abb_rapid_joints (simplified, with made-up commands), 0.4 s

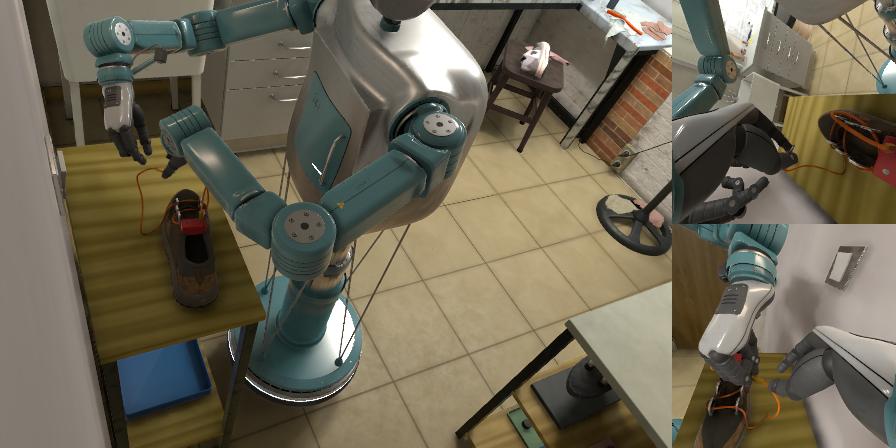R joints 60 23 -45 83 88 -78 -8, 479 -38 244, -36 28 -89, 50 86 7, 6, tips 15 32 125, 16 62 125, 6 44 74. L joints 81 26 -84 100 92 -56 -56, 436 -17 215, 35 -12 -93, 46 89 6, 0, tips 15 -36 124, 16 -55 125, 7 -44 64. Torso joints 407. Base. Camera 604 781 1010, -42 -54 -73, -89 38 23
T_ROB_R: MoveAbsJ [59.8,23.2,-44.8,83.0,88.1,-78.3,-8.4], v10, fine, tool0;
T_ROB_R: g_MoveTo 6.2;
T_ROB_R: Set_thumb [15.5,31.7,124.6];
T_ROB_R: Set_index [15.6,61.9,125.5];
T_ROB_R: Set_middle [6.2,43.9,74.2];
T_ROB_L: MoveAbsJ [81.2,26.4,-83.6,99.9,92.5,-55.7,-56.4], v10, fine, tool0;
T_ROB_L: g_MoveTo 0.0;
T_ROB_L: Set_thumb [15.3,-36.5,124.0];
T_ROB_L: Set_index [16.3,-54.7,125.2];
T_ROB_L: Set_middle [6.7,-44.3,63.6];
Set_torso [406.9];
Set_base [0.0,0.0,0.0];

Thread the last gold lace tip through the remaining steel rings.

T_ROB_R: MoveAbsJ [59.2,23.5,-44.9,84.1,87.6,-77.8,-7.7], v20, fine, tool0;
T_ROB_R: g_MoveTo 6.1;
T_ROB_R: Set_thumb [15.4,32.1,124.1];
T_ROB_R: Set_index [15.5,61.8,125.5];
T_ROB_R: Set_middle [6.1,44.0,74.2];
T_ROB_L: MoveAbsJ [81.4,26.5,-83.9,100.4,91.6,-55.6,-55.8], v10, fine, tool0;
T_ROB_L: Set_thumb [16.2,-44.6,121.2];
T_ROB_L: Set_index [17.7,-46.5,122.4];
T_ROB_L: Set_middle [6.6,-44.2,63.4];
Set_base [-0.1,0.1,0.0];
